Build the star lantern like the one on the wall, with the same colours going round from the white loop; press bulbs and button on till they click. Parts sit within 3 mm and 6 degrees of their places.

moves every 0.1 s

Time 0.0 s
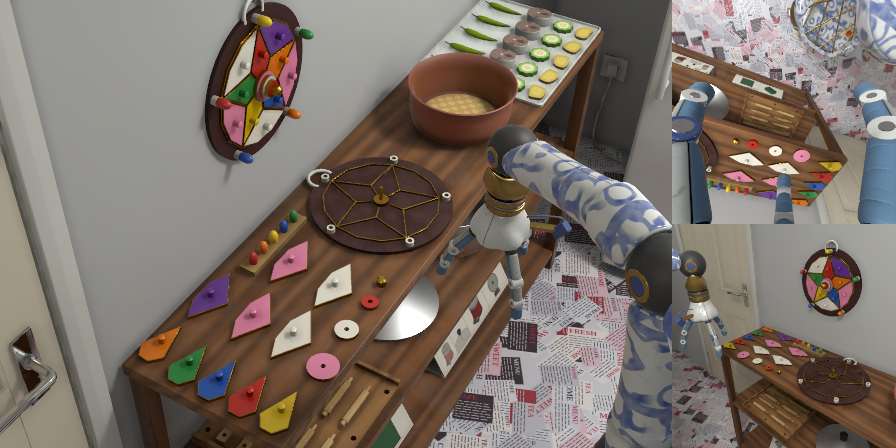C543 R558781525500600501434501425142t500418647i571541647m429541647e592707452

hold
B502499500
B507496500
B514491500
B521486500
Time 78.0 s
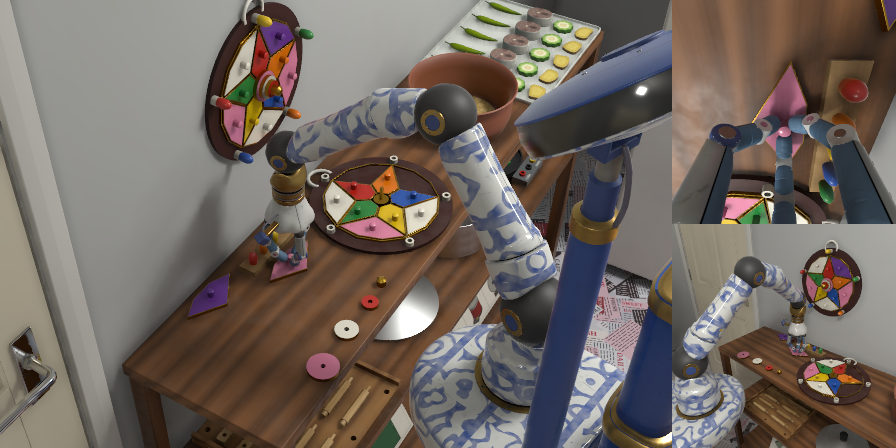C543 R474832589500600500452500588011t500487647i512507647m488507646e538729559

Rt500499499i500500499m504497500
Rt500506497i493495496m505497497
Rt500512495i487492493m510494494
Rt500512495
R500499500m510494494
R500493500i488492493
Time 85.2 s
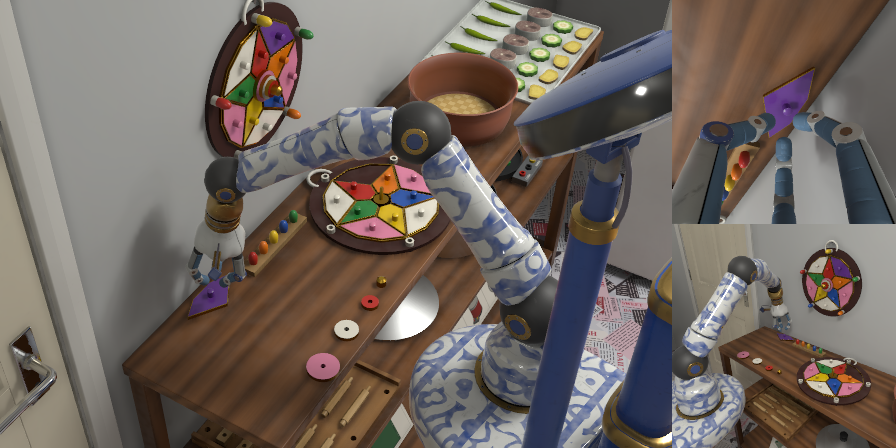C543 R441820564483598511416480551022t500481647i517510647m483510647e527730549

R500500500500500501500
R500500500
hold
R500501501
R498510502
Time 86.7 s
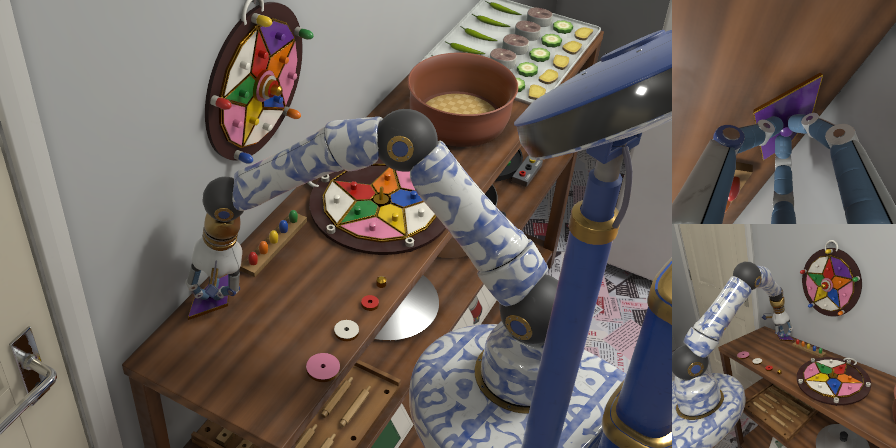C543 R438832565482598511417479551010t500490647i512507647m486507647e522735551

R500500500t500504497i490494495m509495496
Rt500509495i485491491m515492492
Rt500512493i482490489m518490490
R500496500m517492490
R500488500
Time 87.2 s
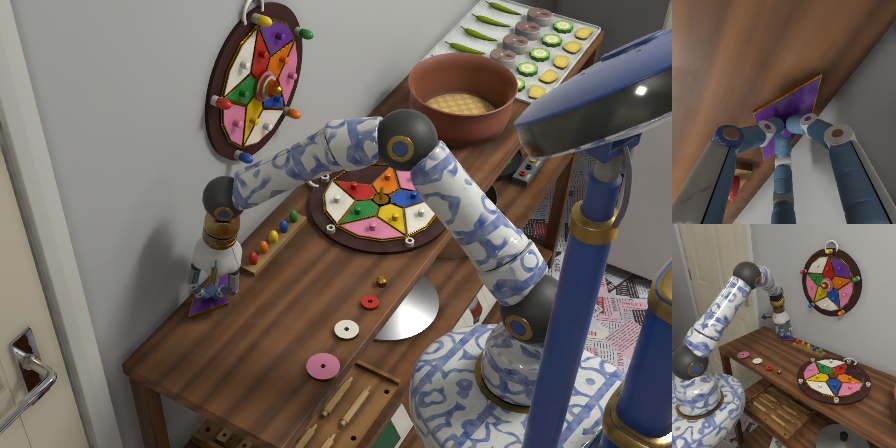C543 R438830565482598511417479551006t500491646i511505646m488506646e522735551

R506477504500501500500
R515466512500502500500i483492490
R527466524500504500500
R539477536500507500500
R546489546500509499500e533485510
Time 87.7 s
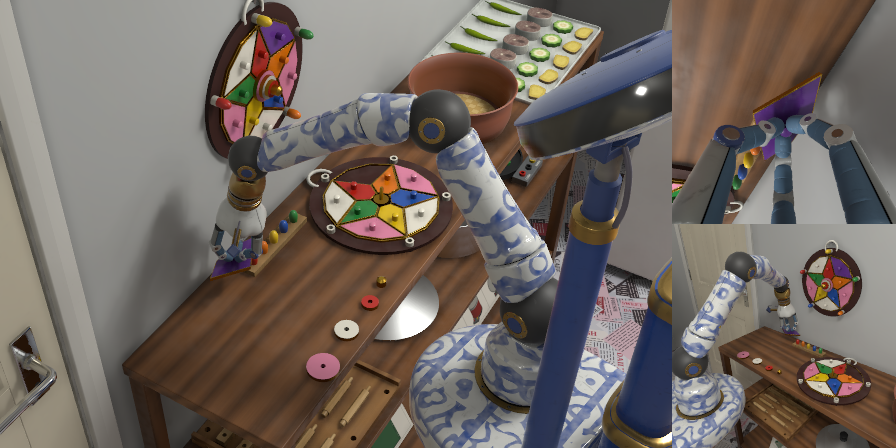C543 R452817577483598513421478557006t500491646i511505646m488506646e534726551

R548495550500511499500
R547499551499512500500
R547500551500513500500
R546500552500513499500
R545500553500514499500
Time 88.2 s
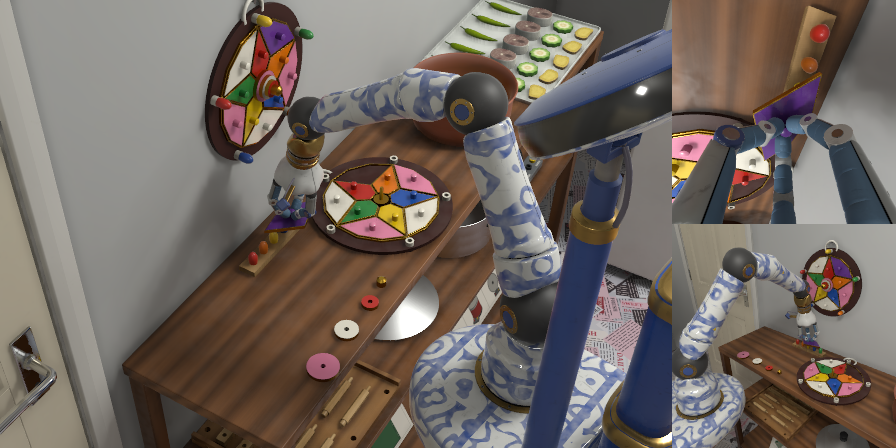C543 R477816605486598515436479574006t500491646i511505646m488506646e548721556

R543500553500514500500
R543500553500513500500e516506517
R543500555500512499500e515509520
R541500556501512499500e512511520
R538501553501510500500
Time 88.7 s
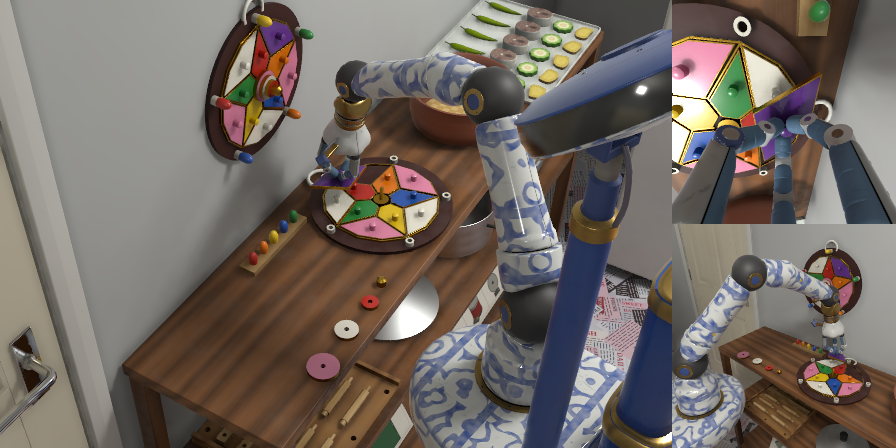C543 R501816635490598518455480587006t500491646i511505646m488506646e556725566

R535503549501508500500
R527504539501506500500
R517503527501504500500
R508501514i482493490m517492490
R503500505
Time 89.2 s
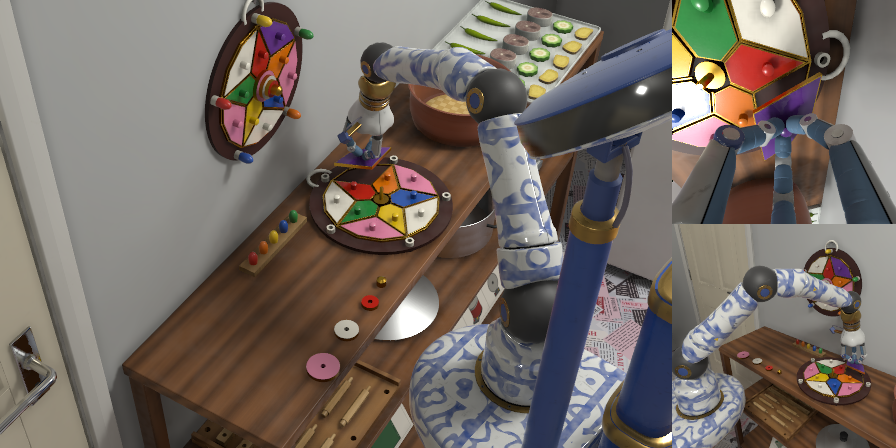C543 R511818650492598519462479590006t500491646i511505646m488506646e559732574

hold
R500500500
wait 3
R499500499
hold
hold
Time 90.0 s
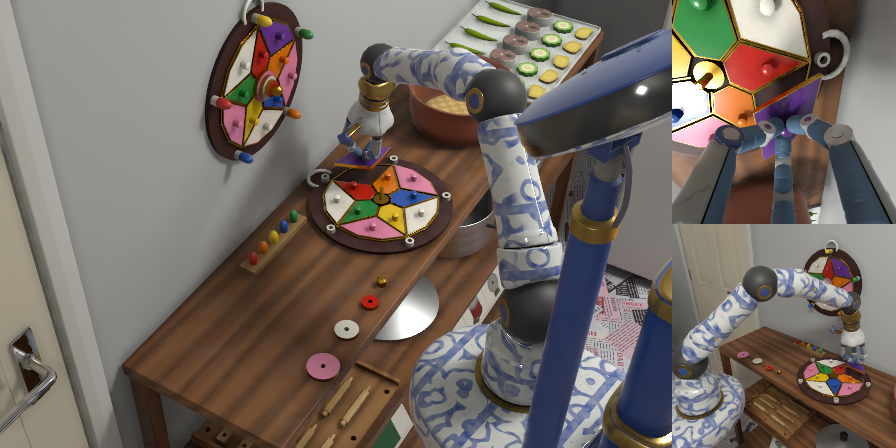C543 R511818650492598519462479590006t500491646i510506646m488506646e559732574

hold
R500509501500501500500
R500518502
R500521501499501499500
R500518500
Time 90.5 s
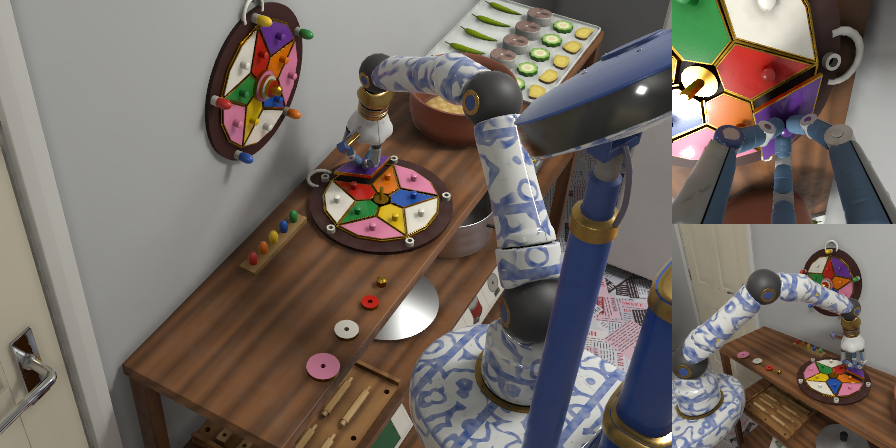C543 R511825651493598519463480591006t500491646i510506646m488506646e558734576

R500514500
R500510500
R500506500
R500504500t500508496i487495493m514494493
Rt500503499i495498498m505498498
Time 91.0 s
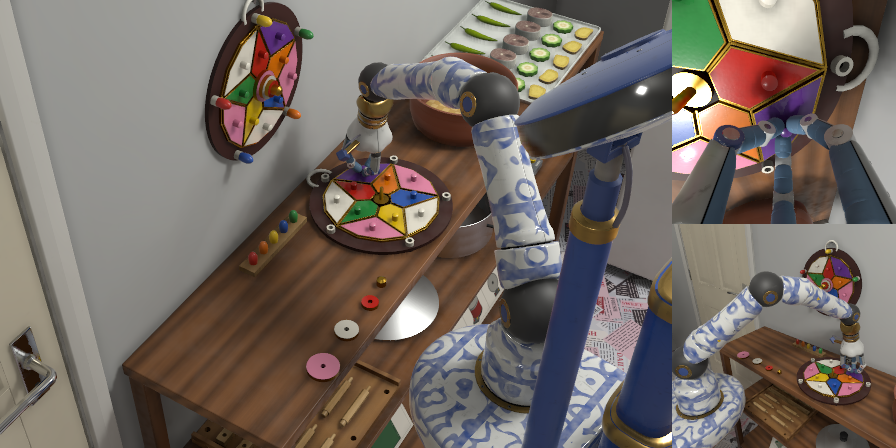C543 R511829651493598519463480591007t500491646i511506646m488506646e557736577

R500500500t500499500i501500500m499500500
Rt500499500i501501500m499501500
R500500500t500498500i501501500m499501500
R500499500t500498500i502501500m498501500
R500497500t500493500i505503500m495503500
Rt500493500
Rt500494500i503502500m498502500
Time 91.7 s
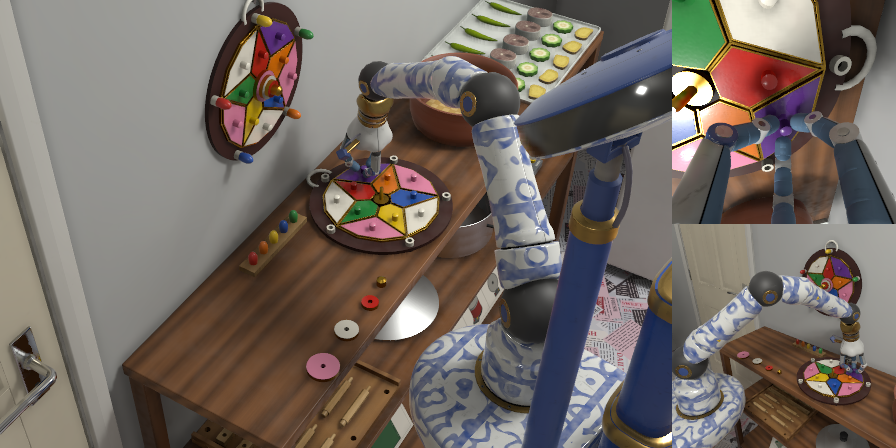C543 R511828651493598519463480591019t500484646i516508647m483509647e557735577

Rm501501500
hold
R500499500t500496501i502502500m499501500
R500492499t500491501i507505500m493504500
R499485496t500486500i512507500m488507500
R497480481500501500500t500483500i515509500m485509500
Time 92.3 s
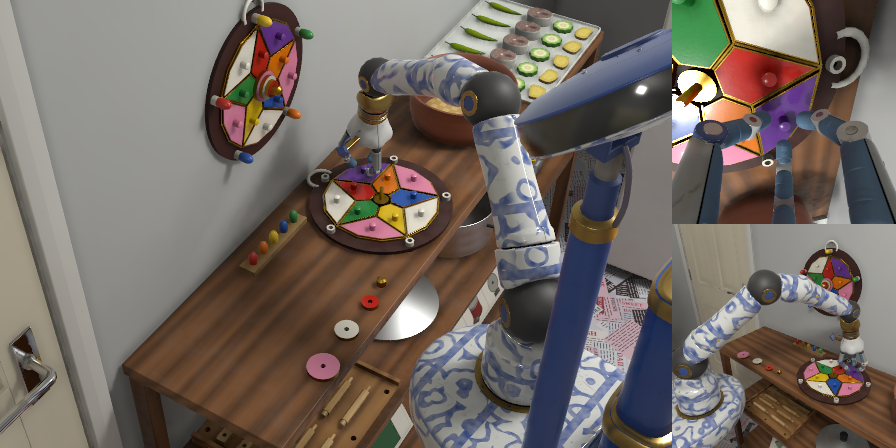C543 R511825650493598519463480591035t500474647i522513647m478513647e558734576

R494479463499501500500t500484500i514508500m485508500
R491484446498502499500
R489492437497503499500e501473465
R489498433497504499500e501477466
R489499432496504498500
